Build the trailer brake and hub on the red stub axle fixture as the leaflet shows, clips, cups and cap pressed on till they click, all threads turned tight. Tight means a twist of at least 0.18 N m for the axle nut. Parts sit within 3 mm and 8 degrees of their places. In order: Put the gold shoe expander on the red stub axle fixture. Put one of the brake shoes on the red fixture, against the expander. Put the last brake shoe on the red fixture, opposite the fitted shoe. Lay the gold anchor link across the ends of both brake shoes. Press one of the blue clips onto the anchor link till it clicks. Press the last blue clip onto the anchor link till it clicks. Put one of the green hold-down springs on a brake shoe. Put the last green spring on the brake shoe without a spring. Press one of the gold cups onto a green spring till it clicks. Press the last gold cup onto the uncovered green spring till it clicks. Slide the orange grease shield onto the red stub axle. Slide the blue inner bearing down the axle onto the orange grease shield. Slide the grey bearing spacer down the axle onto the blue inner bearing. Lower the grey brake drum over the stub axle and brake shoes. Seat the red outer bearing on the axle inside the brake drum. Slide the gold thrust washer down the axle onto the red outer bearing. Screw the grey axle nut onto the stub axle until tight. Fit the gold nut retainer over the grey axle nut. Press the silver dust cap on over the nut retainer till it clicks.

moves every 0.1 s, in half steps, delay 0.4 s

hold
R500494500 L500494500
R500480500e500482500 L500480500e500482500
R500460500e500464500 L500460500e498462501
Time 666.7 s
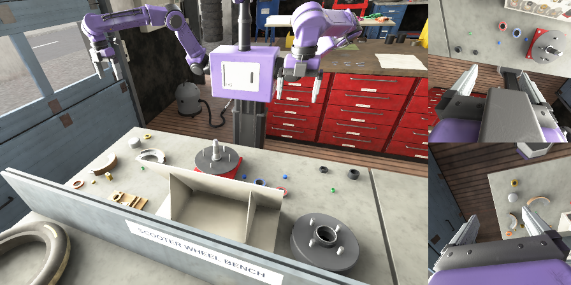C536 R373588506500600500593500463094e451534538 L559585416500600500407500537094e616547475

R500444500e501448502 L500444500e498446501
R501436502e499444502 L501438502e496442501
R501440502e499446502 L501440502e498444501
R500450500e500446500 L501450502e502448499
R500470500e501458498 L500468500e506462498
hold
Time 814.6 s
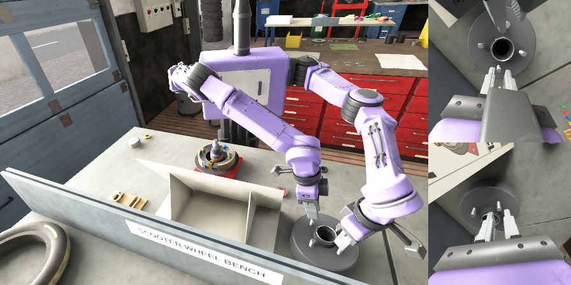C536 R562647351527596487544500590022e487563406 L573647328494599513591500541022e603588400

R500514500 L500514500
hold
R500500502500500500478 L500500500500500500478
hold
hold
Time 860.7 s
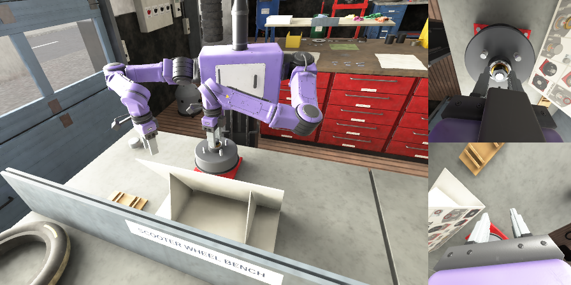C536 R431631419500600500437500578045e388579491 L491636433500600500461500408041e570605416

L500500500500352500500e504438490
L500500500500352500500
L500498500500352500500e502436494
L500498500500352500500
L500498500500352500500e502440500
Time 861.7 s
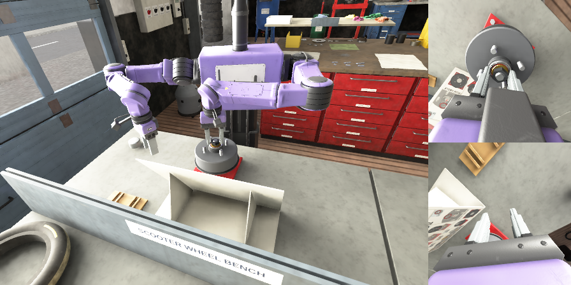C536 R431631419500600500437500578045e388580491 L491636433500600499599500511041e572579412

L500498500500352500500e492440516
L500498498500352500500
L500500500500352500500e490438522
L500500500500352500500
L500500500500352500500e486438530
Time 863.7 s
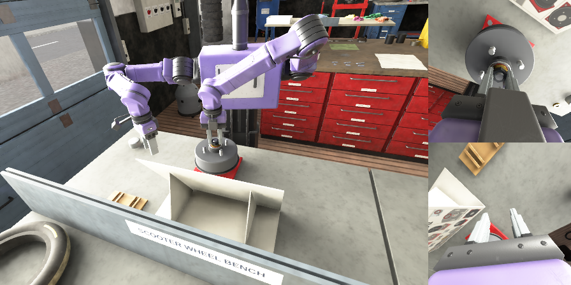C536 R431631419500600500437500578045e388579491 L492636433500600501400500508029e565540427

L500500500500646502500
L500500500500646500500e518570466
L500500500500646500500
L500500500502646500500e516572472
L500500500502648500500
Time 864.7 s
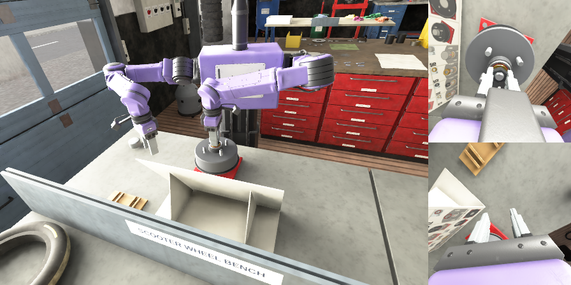C536 R431631419500600500437500578045e388579491 L492636433501600499533500594029e571563415

L500500498500648500500e500568498
L500500498500648500500
L500500498500648500500e500568502
L498500498500648500500
L498500498500648500500e494568508
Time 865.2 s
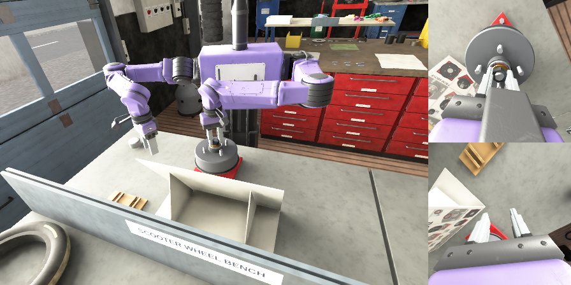C536 R431631419500600500437500578045e388579491 L492636433500600499600500506029e573579412

L498500498500646500500
L498500498500646500500e494564512
L498500498500646500500e490564516
L498500498500648500500
L498500498500648500500e486562520
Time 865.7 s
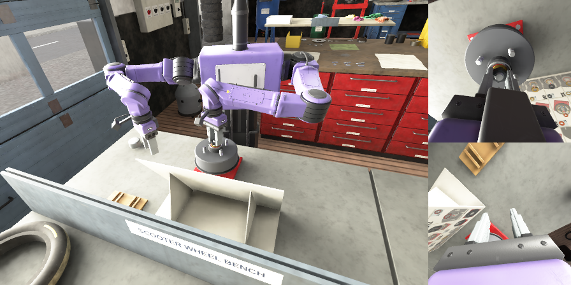C536 R431630419500600500437500578045e388579491 L492636433500600500562500421029e573590413

L498500500500646500500
L498500500500628500500e486552522
L498500500500606500500
L498500500500568500500
hold
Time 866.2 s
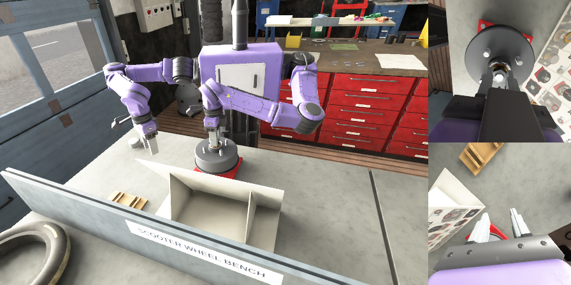C536 R431631419500600500437500578045e388579491 L492636433500600500462500408029e571603416

hold
hold
hold
L498500500500500500512
hold
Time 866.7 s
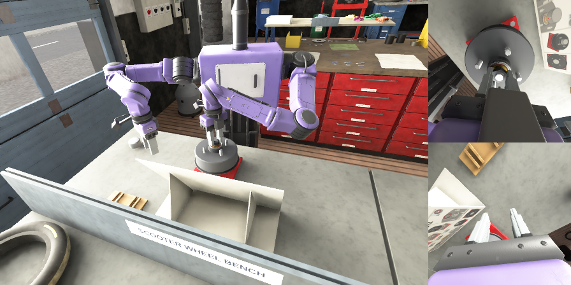C536 R431631419500600500437500578045e388579491 L492636433500600500416500445029e569610419

hold
hold
L502498502500484500500
L502498502500456500500
L502500500500420500500e508472486
L500500500500388500500
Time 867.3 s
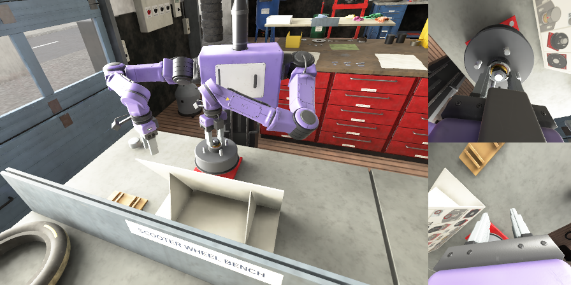C536 R431631419500600500437500578045e388579491 L491636433500600501416500445041e569611419

L500500498500366500500e512452480
L500498500500356500500
L500500500500352500500e512442482
L500498500500352500500e512442484
L500500500500352500500
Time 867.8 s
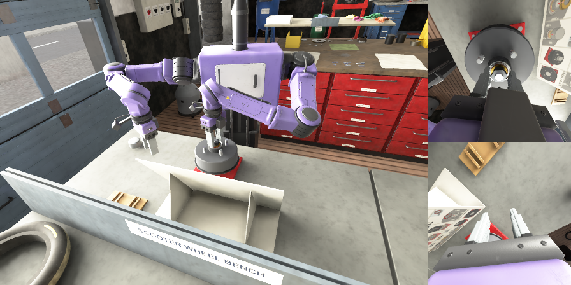C536 R431631419500600500437500578045e388579491 L492636433500600500441500419041e570607417

L500500500500352500500e504440490
L500500500500352500500
L500498500500352500500e506442494
L502498500500352500500
L502498500500352500500e498442500
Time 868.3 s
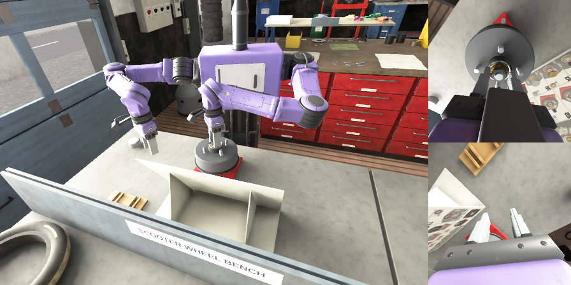C536 R431631419500600500437500578045e388579491 L491636433500600500542500409041e572594413

L502500500500352500500
L500500500500352500500e498440504
L500500500500352500500
L500500502500352500500e494436510
L500498500500352500500
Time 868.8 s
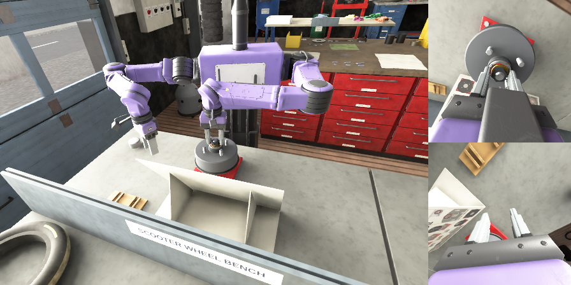C536 R431631419500600500437500578045e388579491 L492636433500600500600500493041e573580412

L500498500500352500500e492438516
L500498500500352500500
L500500500500352500500e490442520
L500500500500352500500
L502500500500352500500e486438528
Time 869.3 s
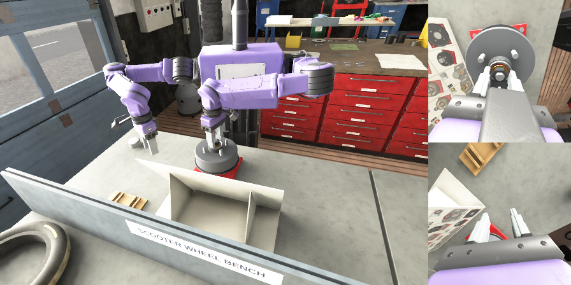C536 R431631419500600500437500578045e388579491 L492636433500600499553500585041e572567414

L502500500500362500500
L502498502500382502500e488450528
L500498502500414502500
L500498500500452500500
L500500500502480500460
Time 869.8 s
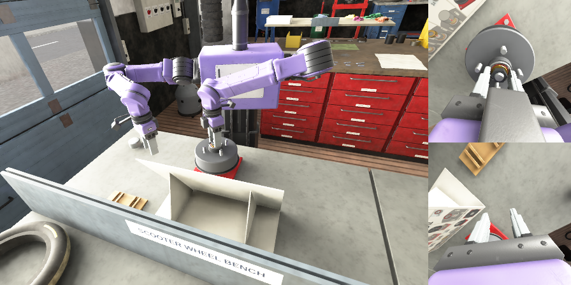C536 R431631419500600500437500578045e388579491 L491636433501600500451501587041e569553419

hold
hold
hold
L500500500500516500500
L500500500500544500500
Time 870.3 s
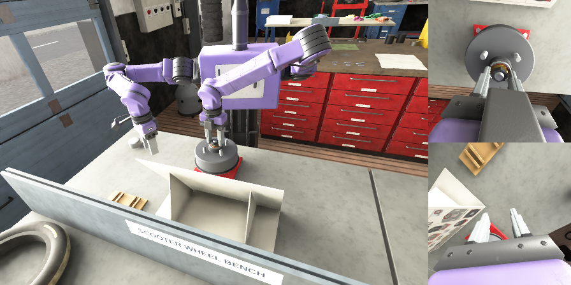C536 R431631419500600500437500578045e388579491 L492636433500600500411500545029e567546423

L500500500500580500500e512538476
L500500500500614500500
L500500500500634500500e518566466
L500502500500646500500
L500500500500648500500e516574470
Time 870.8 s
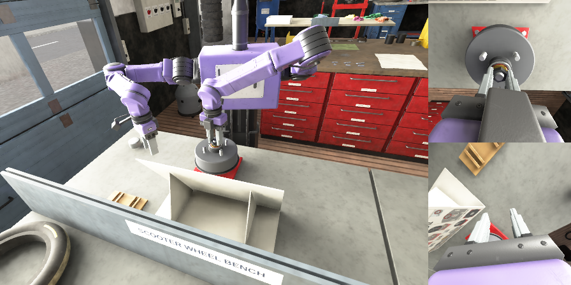C536 R431631419500600500437500578045e388579491 L492636433501600500417500556029e567546423

L500500500500650500500
L500500500500650500500e512572478
L500500498500650500500
L500500498500650500500e508570486
L500500498500650500500
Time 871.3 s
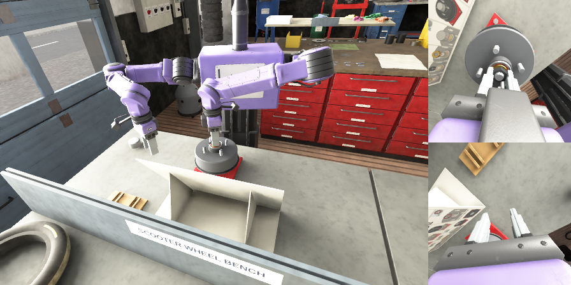C536 R431631419500600500437500578045e388579491 L492636433500600500511500599029e571562415

L500500498500650500500e504570492
L500500498500650500500
L500500498500650500500e502570498
L500500498500650500500
L500500498500648500500e498570504
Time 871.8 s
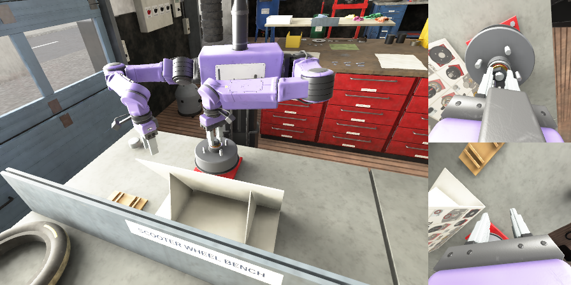C536 R431631419500600500437500578045e388579491 L492636433500600500589500546029e573573413

L498500498500648500500
L498500498500648500500e492570510
L498500498500650500500
L498500498500650500500e492566514
L498500498500650500500
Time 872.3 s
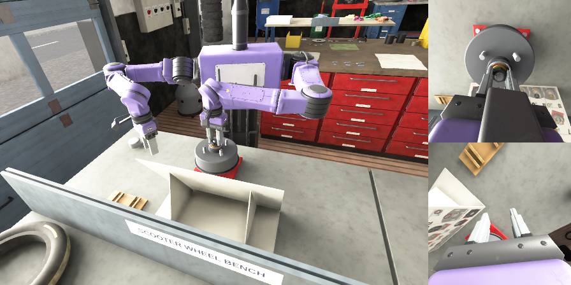C536 R431631419500600500437500578045e388579491 L492636433500600500583500444029e573586412

L498500498500650500500e488564520
L498500500500650500500
L498500500500640500500
L498500500500622500500e488548522
L498500500500588500500
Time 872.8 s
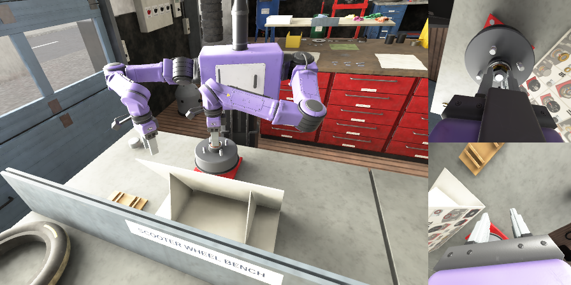C536 R431631419500600500437500578045e388579491 L492636433500600500489500401029e572600415

L498500500500550500500
hold
hold
hold
L498500500500500500512
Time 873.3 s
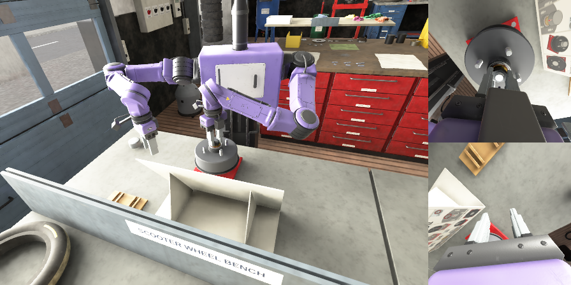C536 R431631419500600500437500578045e388579491 L492636433500600500416500445029e569610419

hold
hold
hold
L502500502500494500500
L502500502500470500500
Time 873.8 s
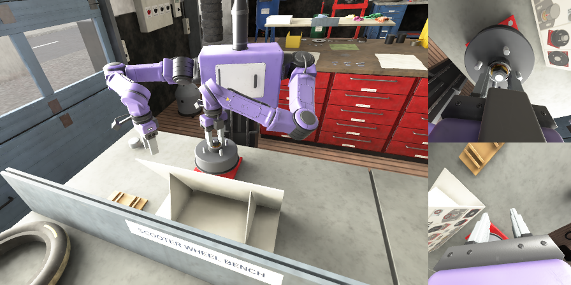C536 R431631419500600500437500578045e388579491 L491637433500600500414500450041e569611419

L502500500500440500500
L500500500500404500500e512464482
L500500500500376500500
L500500500500360500500e512450480
L500498500500354500500
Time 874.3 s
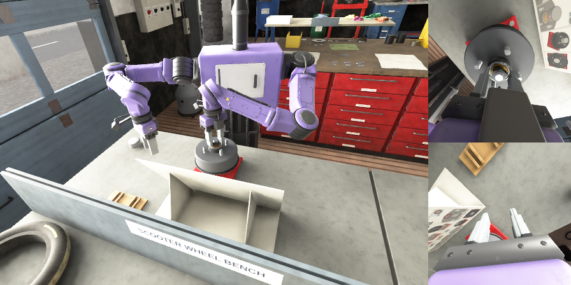C536 R431631419500600500437500578045e388579491 L492637433500600500421500438041e569610418

L500500500500352500500e508444484
L500498498500352500500
L500500500500352500500e506442488
L500498500500352500500
L502500502500352500500e506440492
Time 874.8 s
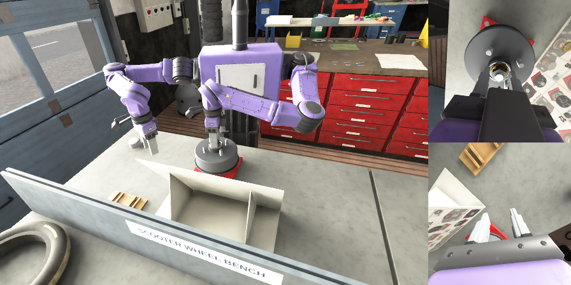C536 R431631419500600500437500578045e388579491 L491637433500600500495500400041e571601415

L502498500500352500500e506438494
L502500500500352500500e500444498
L500498500500352500500
L500500500500352500500e500438502
L500500500500352500500
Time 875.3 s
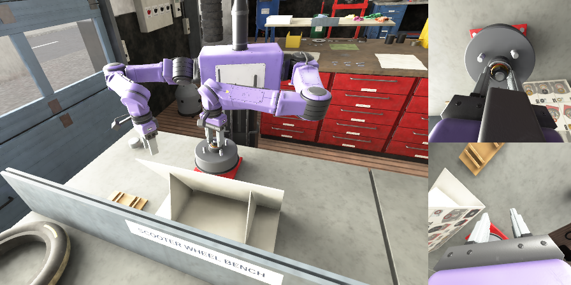C536 R431631419500600500437500578045e388580491 L492637433500600500591500458041e573585412

L500500500500352500500e494438508
L500498500500352500500e494438510
L500500500500352500500
L500500500500352500500e490438516
L502500500500352500500
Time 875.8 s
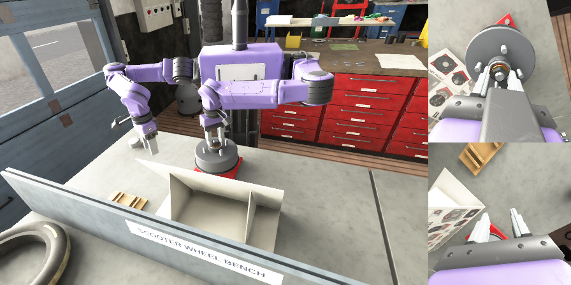C536 R431631419500600500437500578045e388579491 L492637433500600500586500550041e573575412

L500498500500352500500e488438522
L502498500500352500500
L500500500502356500500e484438530
L500500500500372500500e488444528
L500500500500394500500
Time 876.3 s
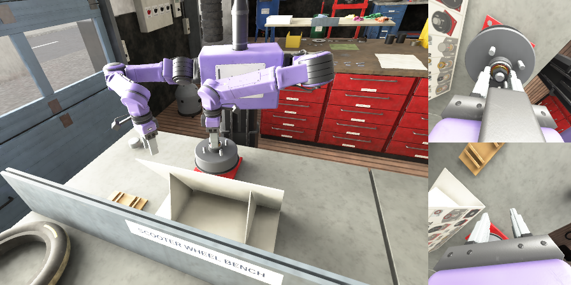C536 R431631419500600500437500578045e388579491 L492637433500600500486500599041e570558416

L500498500500432500500
L502498500500466500460
hold
hold
hold
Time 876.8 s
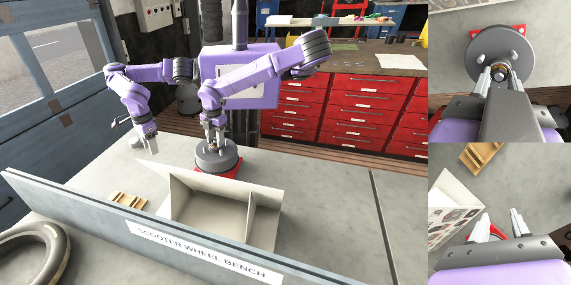C536 R431631419500600500437500578045e388579491 L491637433501600500418501557041e567549421

L500500502500506500500
L500500502500530500500
L500500502500560500500e508530482
L500500502500598500500
L502500502502626500500e520562466
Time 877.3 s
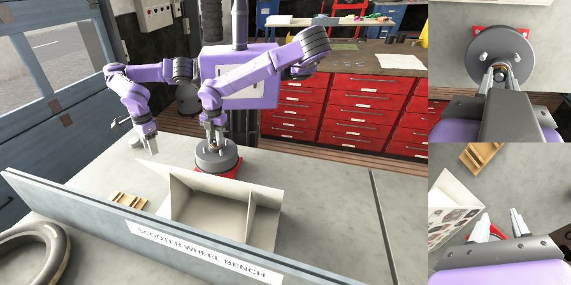C536 R431631419500600500437500578045e388579491 L491637433500600500413500549029e567546423

L502500500502644500500
L502500500500648500500e518570470
L502500500500650500500e514572474
L502500500500648500500
L502500498500650500500e510570482
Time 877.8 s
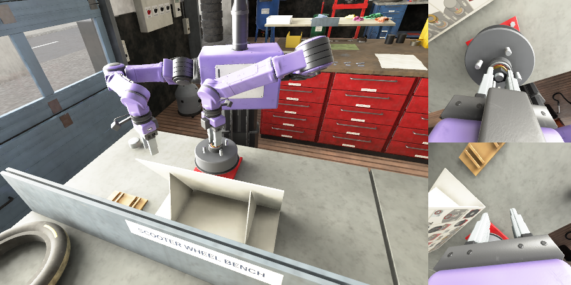C536 R430631419500600500437500578045e388579491 L491637433501600500453500588029e569552419

L502500498500650500500
L502500498500650500500e508572488
L502500498500650500500
L500500496500648500500e504570494
L500500496500648500500
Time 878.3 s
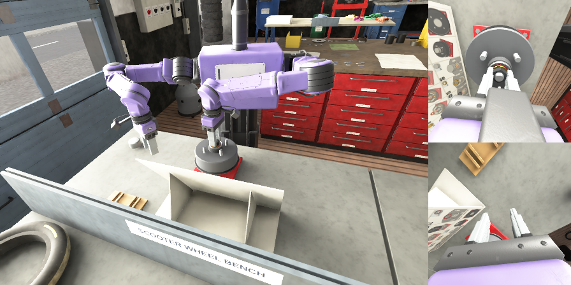C536 R431631419500600500437500578045e388579491 L491637433500600500556500583029e572566414

L500500496500648500500e502570500
L500500496500650500500
L498500496500650500500e496568506
L498500496500650500500
L498500496500650500500e492568512
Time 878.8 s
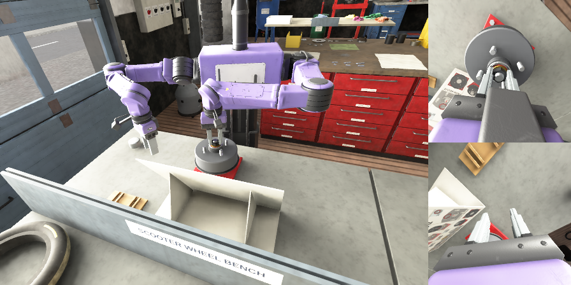C536 R431631419500600500437500578045e388579491 L492637433500600500599500489029e573580412

L498500498500650500500
L496500498500650500500e490566516
L496500498500650500500
L496500498500650500500e486564522
L496500500500646500500
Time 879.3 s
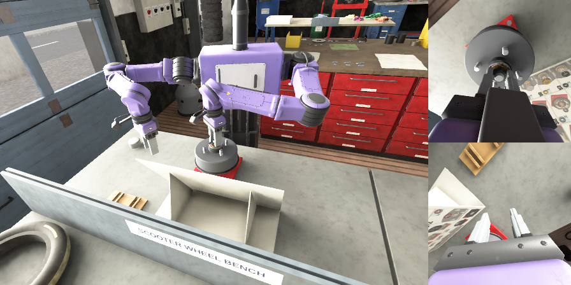C536 R431630419500600500437500578045e388579491 L492637433500600500537500407029e573593413

L496500500500630502500
L498500500500606502500e488542520
L498500500500568502500
L498500500500534500500
hold
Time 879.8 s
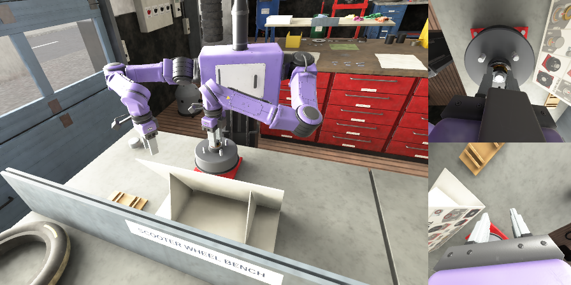C536 R431630419500600500437500578045e388579491 L492637433500600500436500423029e570606417

hold
hold
L498500502500500500512
hold
hold
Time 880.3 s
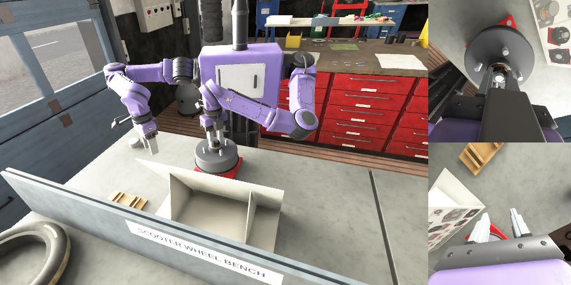C536 R431631419500600500437500578045e388579491 L492637433500600500412500453029e569612419

hold
L500500500500496502500
L500500500500472502500
L500500500500440500500
L500500500500400500500e510462482
L502500500500372500500
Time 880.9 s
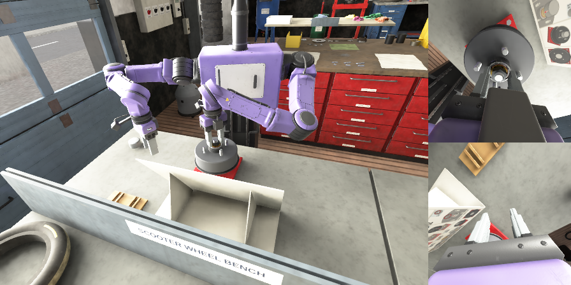C536 R431631419500600500437500578045e388579491 L491637433500600500411500453041e569612419

L502500500500356500500e514448480
L502498500500352500500
L500498500500350500500e512442482
L500498500500350500500
L500500500500350502500e506444488
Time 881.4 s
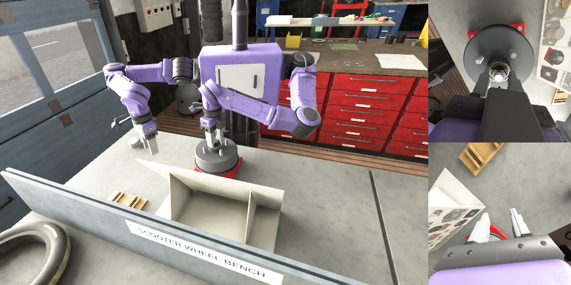C536 R431631419500600500437500578045e388579491 L491637433500600500442500418041e570607417

L500500500500350500500
L500500500500350502500e506440492
L500498500500350500500e504440494
L500498500500350500500
L500498500500352500500e498440500
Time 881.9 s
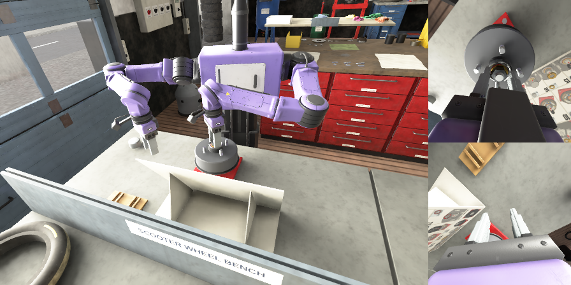C536 R431631419500600500437500578045e388579491 L491637433500600499554500416041e572591413

L500500500500368500500
L502500500500392500500
L502500500500432500500
L500500500500466500460
hold
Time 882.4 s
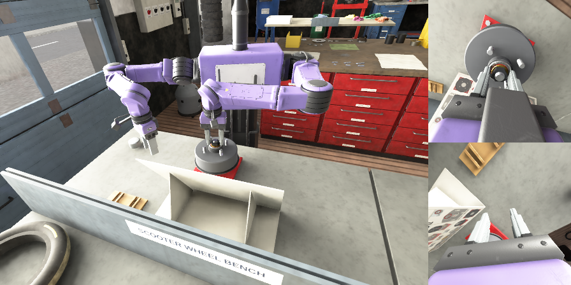C536 R431631419500600500437500578045e388579491 L491637433500600499600500498041e573580412

hold
hold
hold
hold
hold
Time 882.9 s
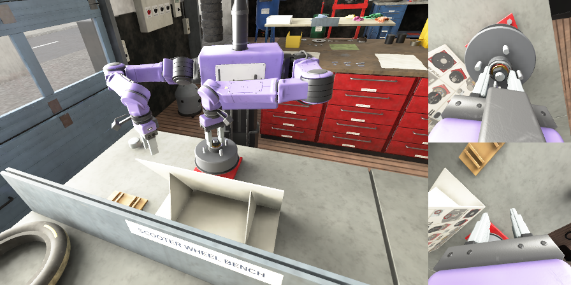C536 R431631419500600500437500578045e388579491 L491637433501600499588500547041e572573413

L500498500500500502500
L500498500500504502500
L500498500500528502500e502522498
L500498500500558502500
L498498500500596502500e506546496
L498500500500622500500e504554498
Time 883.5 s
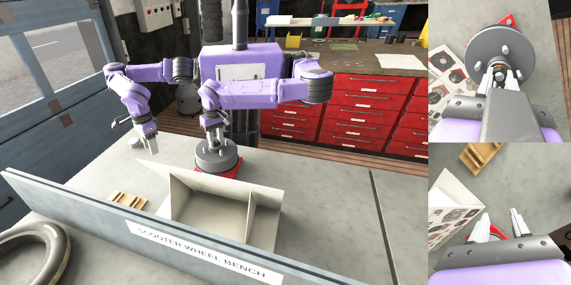C536 R431631419500600500437500578045e388579491 L492637433501600500589500546029e572573413

L498500500500638500500
L500500500502642500500e500566502
L500500500502644500500
L500500500502644500500e498570508
L500500500502646500500
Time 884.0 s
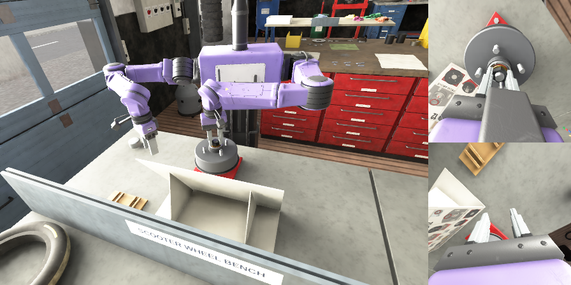C536 R431631419500600500437500578045e388579491 L492637433500600499600499493029e573582412

L500500500502646500500e496566512
L500500500500644500500
L500500500500644500500e490564518
L500500500500644500500
L500500500502642500500e488560522
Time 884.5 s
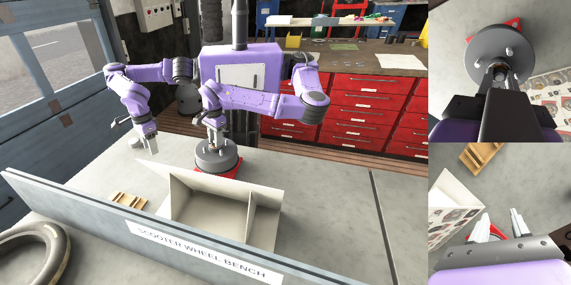C536 R431631419500600500437500578045e388579491 L492637433500600499553500415029e572593413

L500500498500626500500
L500500498500604500500
L500498498500568500500
hold
hold
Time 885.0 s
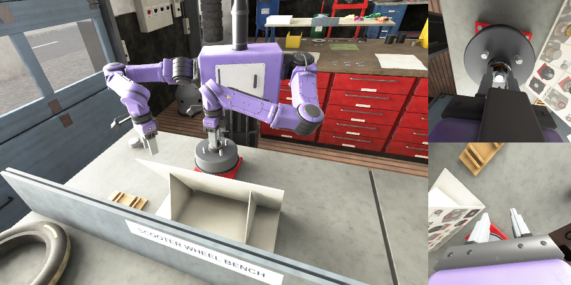C536 R431631419500600500437500578045e388579491 L492637433500600500445500416029e570608417

hold
hold
L500498500500506500512
hold
L500500500
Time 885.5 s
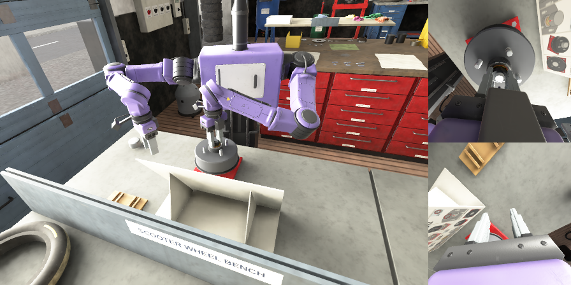C536 R431631419500600500437500578045e388579491 L492637433500600500419500441030e570610418

hold
L500494500
L500482502e496488496
L500470508500494500500e494476492
L502462522500484500500
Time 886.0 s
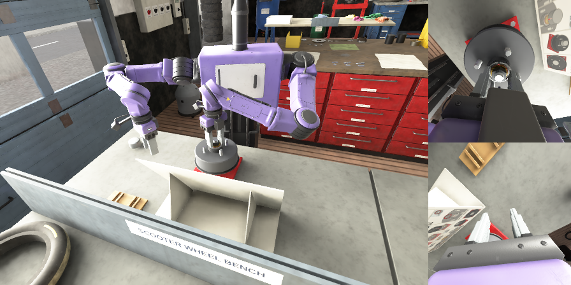C536 R431631419500600500437500578045e388579491 L492637433500600500418500443042e570610418

L504460542500468500500
L506466564500452498500
L508472578500442498500
L508478582500438498500
L508482572500446500500e484450494
